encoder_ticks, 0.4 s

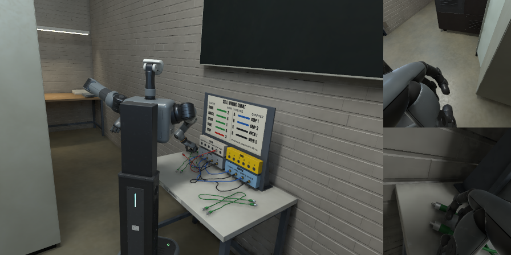R joints 73 10 -110 26 -110 70 -38, 671 -160 11, 30 -3 -95, 2 -100 4, 13, tips 17 25 107, 26 67 109, 6 43 75, -13 41 67. L joints 100 92 -123 110 -88 90 40, 374 418 223, 23 44 -87, 97 -4 24, 8, tips 17 -29 107, 25 -64 108, 6 -43 74, -13 -40 67. Torso joints 744. Base. Camera -1290 -512 807, 95 18 -27, 20 -98 6
2877,2164,793,2343,794,2844,1616,13,17,25,107,26,67,109,6,43,75,-13,41,67,3191,3091,643,3299,1050,3075,2504,8,17,-29,107,25,-64,108,6,-43,74,-13,-40,67,744,0,0,2048

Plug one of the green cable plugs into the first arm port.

2860,2142,793,2301,790,2830,1607,13,17,26,108,25,67,109,6,44,75,-13,41,67,3191,3091,643,3300,1050,3075,2504,8,17,-29,107,26,-63,108,6,-43,75,-13,-40,67,744,0,0,2048
